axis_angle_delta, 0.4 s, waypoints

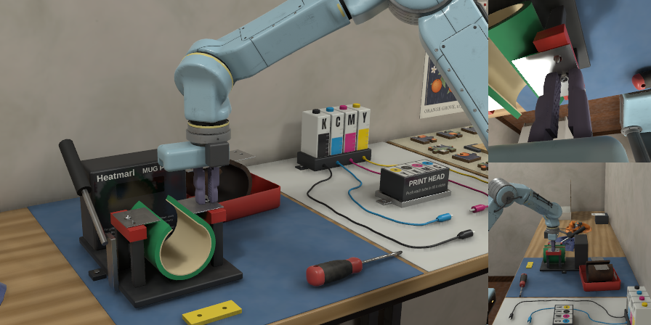R 473 321 125, 0 0 -100, -6 -100 0, 10. Camera -409 760 497, 83 -47 -31, -49 -87 0

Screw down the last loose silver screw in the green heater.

position: -0.4 0.2 0.0; rotation: -0.01 0.00 -1.00 50.9; gripper: 0.0
